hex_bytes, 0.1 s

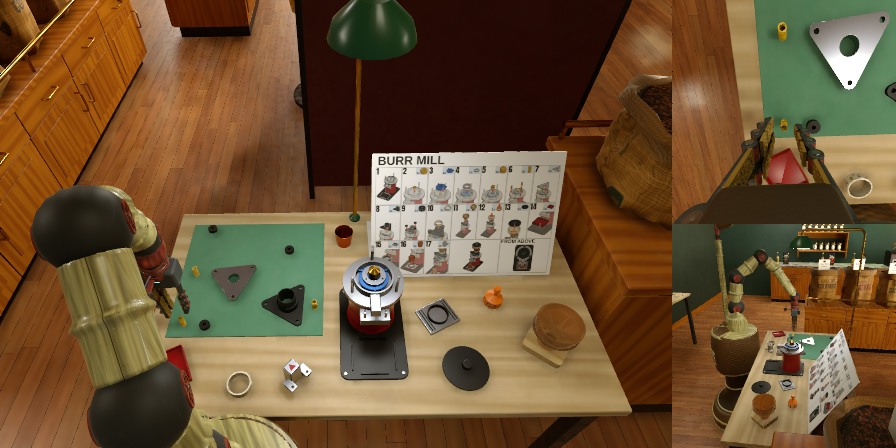R -425 1002 613, 0 100 0, 100 0 1, 32. Base. Camera 1084, -1 75 67, 100 1 0

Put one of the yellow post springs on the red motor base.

7F57F986E800800800C22800800800
